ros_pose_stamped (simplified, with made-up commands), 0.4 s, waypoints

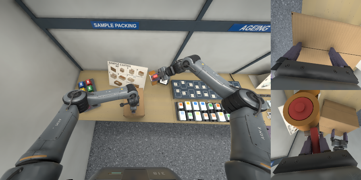R 590 -146 1165, 3 68 -74, -89 -31 -32, 26. L 396 16 1005, 0 0 -100, 100 2 0, 94. Base. Head 0 67. Camera 218 0 1800, 39 0 -92, 0 -100 0
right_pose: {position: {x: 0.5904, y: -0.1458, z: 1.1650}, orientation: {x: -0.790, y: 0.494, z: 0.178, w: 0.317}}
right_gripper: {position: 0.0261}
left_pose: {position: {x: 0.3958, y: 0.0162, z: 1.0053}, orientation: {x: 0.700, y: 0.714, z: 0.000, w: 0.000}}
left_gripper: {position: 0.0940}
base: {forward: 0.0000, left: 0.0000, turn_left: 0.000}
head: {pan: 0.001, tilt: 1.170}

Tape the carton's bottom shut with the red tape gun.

right_pose: {position: {x: 0.6219, y: -0.0879, z: 1.2047}, orientation: {x: -0.675, y: 0.583, z: 0.272, w: 0.361}}
right_gripper: {position: 0.0000}
left_pose: {position: {x: 0.3948, y: 0.0170, z: 1.0013}, orientation: {x: 0.700, y: 0.714, z: -0.001, w: 0.000}}
base: {forward: 0.0000, left: -0.0002, turn_left: 0.000}
